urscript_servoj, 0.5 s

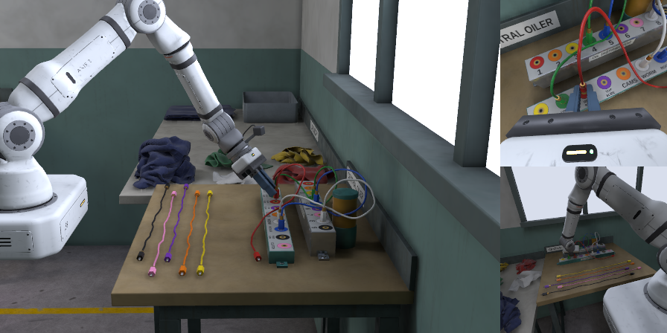R joints -34 47 104 -89 34 134, 645 242 921, 64 -24 -73, -36 -93 0, 12. Torso joints 569. Camera 532 -1305 1420, 3 96 -27, 100 -3 0
servoj([-0.5898, 0.8125, 1.8133, -1.5513, 0.5919, 2.3472])
rq_move(228)
set_torso([0.569])

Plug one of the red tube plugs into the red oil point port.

servoj([-0.5849, 0.8606, 1.7856, -1.5508, 0.5745, 2.3518])
rq_move(255)
